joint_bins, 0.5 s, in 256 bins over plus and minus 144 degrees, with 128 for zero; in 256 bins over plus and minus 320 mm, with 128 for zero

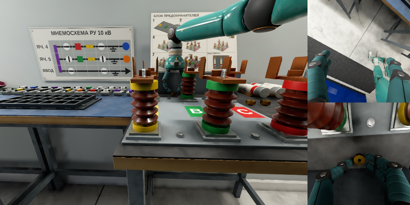R joints 99 63 -65 53 -92 91 132, 644 -391 34, 0 -1 -100, 49 87 -1, 30, tips 0 -24 146, 12 23 146, -12 23 147. L joints 132 92 -77 84 -71 115 -64, 478 406 298, -1 0 -100, 0 -100 0, 126, tips 0 75 145, 12 -74 147, -12 -74 147. Torso joints 393. Base. Camera 180 -43 143, 85 -44 -29, -46 -89 0

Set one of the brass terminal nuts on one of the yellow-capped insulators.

127 128 128 128 128 127 128 38 128 128 128 128 126 128 128 127 128 128 128 128 128 128 128 128 255 128 128 128 128 128 128 128 128 128 128 128 128 128
